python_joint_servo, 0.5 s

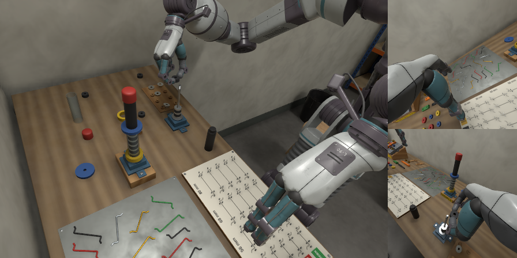R joints 8 45 20 123 75 -84 4, 495 -378 178, -11 32 -94, 94 34 0, 10, tips 24 36 133, 27 77 136, 8 56 78. L joints 65 47 -49 132 41 -100 62, 584 143 255, 0 0 -100, -100 0 0, 119, tips 21 13 152, 30 -130 154, 6 -130 154. Torso joints 538. Base. Camera 874 216 644, -46 -56 -69, -83 55 11
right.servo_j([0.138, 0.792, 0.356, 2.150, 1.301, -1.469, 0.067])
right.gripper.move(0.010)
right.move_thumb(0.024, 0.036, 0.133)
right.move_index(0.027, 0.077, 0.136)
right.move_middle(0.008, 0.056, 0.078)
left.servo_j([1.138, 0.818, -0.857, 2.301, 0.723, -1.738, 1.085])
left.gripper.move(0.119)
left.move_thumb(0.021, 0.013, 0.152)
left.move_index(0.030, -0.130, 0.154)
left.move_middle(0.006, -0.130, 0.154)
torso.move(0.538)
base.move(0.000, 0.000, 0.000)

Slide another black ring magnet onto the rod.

right.servo_j([0.118, 0.778, 0.347, 2.194, 1.261, -1.453, 0.082])
right.gripper.move(0.000)
right.move_thumb(0.025, 0.040, 0.131)
right.move_index(0.028, 0.072, 0.133)
right.move_middle(0.008, 0.056, 0.079)
left.servo_j([1.137, 0.819, -0.856, 2.302, 0.723, -1.737, 1.085])
